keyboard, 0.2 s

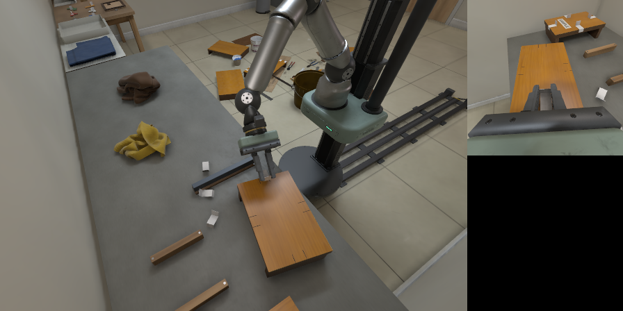R 74 550 389, 22 59 -78, -96 -1 -28, 22. Base. Camera 1496, -3 76 65, 100 4 0

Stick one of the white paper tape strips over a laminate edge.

> d2 f5 w3 x5
